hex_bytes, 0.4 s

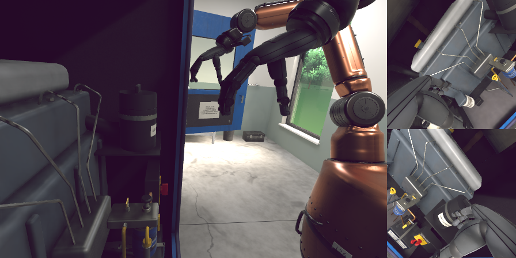R 45 38 696, 0 100 0, -99 0 -14, 78, tips 13 -10 103, 16 89 104, 3 72 103, -11 77 103. L 98 52 306, 0 100 0, 99 0 14, 81, tips 13 10 103, 18 -89 104, 3 -89 105, -11 -90 102. Camera 1371, 2 29 96, 100 -8 0

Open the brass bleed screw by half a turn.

7FF7FF8008008008003F88008008008008008008117366A18196FC5F4801800800800800800000800800800800800800800800800800800800
